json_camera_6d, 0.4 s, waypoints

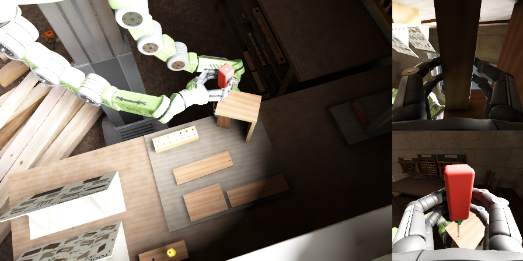R 99 -184 1102, 83 -45 32, 55 76 -34, 35, tips 19 -24 145, 18 27 146, -18 27 146, -18 -24 145. L 130 -73 1383, -23 91 -35, 97 20 -13, 53, tips 19 34 146, 18 -35 146, -18 -34 146, -18 34 146. Base. Camera 2208, -2 -38 -92
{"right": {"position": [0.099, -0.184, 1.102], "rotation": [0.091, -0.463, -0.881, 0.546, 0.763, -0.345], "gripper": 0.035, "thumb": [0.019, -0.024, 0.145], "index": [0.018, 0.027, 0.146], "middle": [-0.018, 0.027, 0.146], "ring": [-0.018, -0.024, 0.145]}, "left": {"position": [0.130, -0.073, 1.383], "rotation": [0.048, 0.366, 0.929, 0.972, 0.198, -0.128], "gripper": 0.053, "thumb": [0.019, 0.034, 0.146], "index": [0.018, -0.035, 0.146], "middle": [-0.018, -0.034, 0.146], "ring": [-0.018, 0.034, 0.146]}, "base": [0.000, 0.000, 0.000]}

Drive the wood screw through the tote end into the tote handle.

{"right": {"position": [0.102, -0.176, 1.122], "rotation": [0.119, -0.462, -0.879, 0.541, 0.772, -0.333], "gripper": 0.020, "thumb": [0.019, 0.015, 0.124], "index": [0.018, -0.026, 0.112], "middle": [-0.018, -0.026, 0.113], "ring": [-0.018, 0.026, 0.113]}, "left": {"position": [0.131, -0.072, 1.384], "rotation": [0.046, 0.362, 0.931, 0.973, 0.194, -0.123], "gripper": 0.038, "thumb": [0.019, -0.007, 0.128], "index": [0.015, 0.021, 0.116], "middle": [-0.021, 0.021, 0.117], "ring": [-0.021, -0.021, 0.116]}, "base": [0.000, 0.000, 0.000]}
